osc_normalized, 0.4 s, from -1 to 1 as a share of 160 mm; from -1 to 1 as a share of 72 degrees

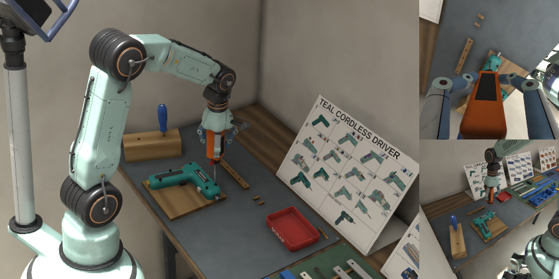R 397 -65 188, 2 2 -100, -94 35 -1, 43, tips 0 -30 146, 21 15 146, -31 11 146. Base. Camera -714 -932 1263, 63 50 -59, 63 -78 0

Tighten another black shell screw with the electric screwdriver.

[-0.003, -0.001, -0.026, -0.001, 0.001, 0.006, 0.60, -0.006, 0.004, -0.004, 0.013, -0.022, -0.004, 0.012, 0.026, 0.000, 0.000, 0.000, 0.000]
